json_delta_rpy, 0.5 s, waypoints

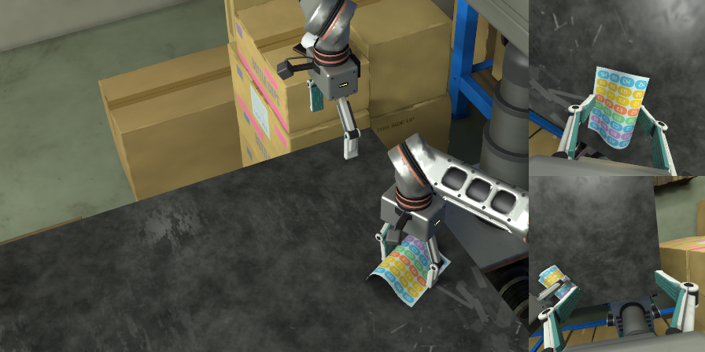R 494 21 171, 0 0 -100, 0 -100 0, 144. L 455 264 15, 0 0 -100, 47 -88 1, 88. Camera 988 1147 1227, -21 -70 -69, -93 36 -8

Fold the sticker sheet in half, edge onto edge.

{"right": {"position": {"x": 0.3, "y": 0.3, "z": -0.1}}, "left": {"position": {"x": -1.3, "y": 1.4, "z": 10.7}, "rotation": {"roll": 0.2, "pitch": 0.1, "yaw": 0.0}, "grip": 0.49}}
